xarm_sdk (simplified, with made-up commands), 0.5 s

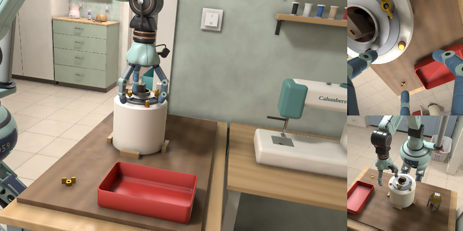R 516 -20 223, -1 0 -100, 52 -85 0, 105, tips 0 -60 147, 52 30 147, -52 30 147. Base. Camera 760 -838 494, -16 92 -36, 97 21 10
arm.set_servo_cartesian([515.6, -19.9, 223.1, 180.0, 0.4, 31.4])
arm.set_gripper_position(626)
arm.move_thumb(0.0, -60.4, 146.6)
arm.move_index(52.3, 30.0, 146.7)
arm.move_middle(-52.3, 30.1, 146.6)
base.move(0.0, 0.0, 0.0)

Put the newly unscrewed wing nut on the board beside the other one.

arm.set_servo_cartesian([506.5, -12.9, 246.0, 180.0, 0.4, 31.4])
arm.set_gripper_position(589)
arm.move_thumb(0.0, -54.4, 146.6)
arm.move_index(47.3, 27.0, 146.7)
arm.move_middle(-47.3, 27.1, 146.6)
base.move(0.1, -0.1, 0.0)
